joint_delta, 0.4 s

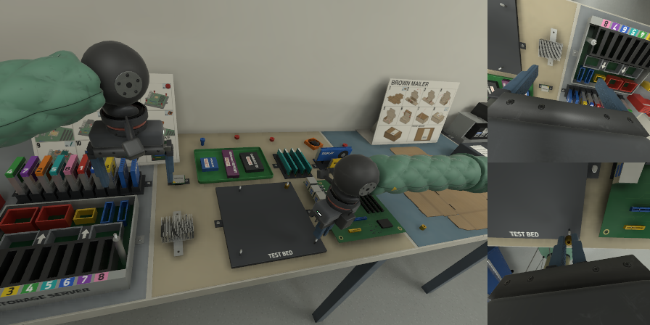R joints 77 47 -84 139 -99 94 -104, 494 -109 869, 0 0 -100, 25 -97 0, 12. L joints 96 69 -84 128 99 -98 60, 583 326 1024, -1 -1 -100, 0 100 -1, 110. Torso joints 586. Base. Camera 208 247 1380, 72 -27 -64, -23 -96 14

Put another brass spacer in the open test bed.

R494500496498491496498497 B500500500
